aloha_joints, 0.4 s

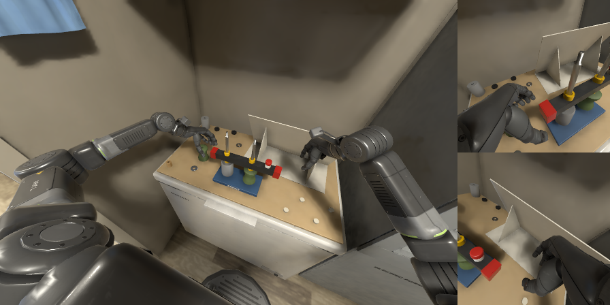R joints 54 25 -43 100 44 -84 45, 532 -68 1062, -5 26 -97, 99 17 0, 31, tips 16 15 124, 15 79 125, 6 43 74, -10 40 66, -22 39 59. L joints 44 69 -46 95 95 -48 14, 494 317 1016, -6 -49 -87, -99 14 -1, 72, tips 15 -4 126, 21 -91 126, 4 -92 125, -13 -92 122, -27 -89 109. Torso joints 385. Base. Head 23 44. Camera 68 35 1481, 66 29 -70, 40 -92 0
[0.762, 1.197, -0.804, 1.656, 1.658, -0.842, 0.245, 0.75, 0.015, -0.004, 0.126, 0.021, -0.091, 0.126, 0.004, -0.092, 0.125, -0.013, -0.092, 0.122, -0.027, -0.089, 0.109, 0.948, 0.441, -0.747, 1.749, 0.767, -1.467, 0.777, 0.33, 0.016, 0.015, 0.124, 0.015, 0.079, 0.125, 0.006, 0.043, 0.074, -0.010, 0.040, 0.066, -0.022, 0.039, 0.059, 0.385, 0.000, 0.000, 0.000, 0.409, 0.769]

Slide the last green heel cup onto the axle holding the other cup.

[0.864, 1.011, -0.751, 1.126, 1.861, -1.130, -0.326, 0.72, 0.015, -0.006, 0.125, 0.021, -0.089, 0.126, 0.004, -0.089, 0.125, -0.013, -0.089, 0.122, -0.027, -0.092, 0.109, 0.948, 0.443, -0.746, 1.747, 0.769, -1.466, 0.775, 0.33, 0.016, 0.015, 0.125, 0.015, 0.079, 0.125, 0.006, 0.043, 0.074, -0.010, 0.040, 0.066, -0.022, 0.039, 0.060, 0.385, 0.000, 0.000, 0.000, 0.409, 0.768]
